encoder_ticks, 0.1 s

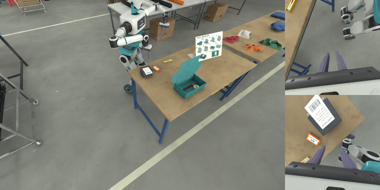R joints 102 79 -99 128 -81 85 -42, 338 -292 926, 0 14 -99, -100 -1 0, 62. L joints 124 78 -123 128 -79 80 -42, 338 293 926, 0 -14 -99, -100 0 0, 26. Torso joints 338. Base. Camera 815 -1396 1721, -27 57 -78, 91 42 -1
3213,2948,920,3507,1128,3015,1572,62,3460,2933,651,3509,1152,2961,1568,26,338,0,0,2048

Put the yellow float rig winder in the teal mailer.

3213,2947,921,3507,1128,3015,1572,62,3461,2935,651,3512,1150,2961,1569,26,338,30,-2,1969
